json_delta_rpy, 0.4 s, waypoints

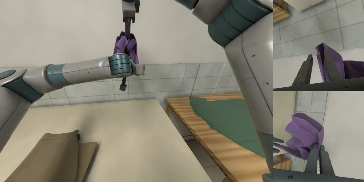R 730 -45 1408, 77 0 -64, 64 0 77, 6. L 703 -97 1209, 88 -36 -29, 38 92 0, 33. Base. Head -8 25. Camera 147 -13 1341, 90 -13 -43, -14 -99 0

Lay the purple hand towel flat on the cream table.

{"right": {"position": {"x": 0.2, "y": 0.0, "z": 0.0}, "rotation": {"roll": 0.1, "pitch": 0.0, "yaw": -0.1}, "grip": 0.00}, "left": {"position": {"x": -0.6, "y": 0.2, "z": -0.1}, "grip": 0.00}, "base": {"forward": 0.0, "left": 0.1, "turn_left": 0.0}}
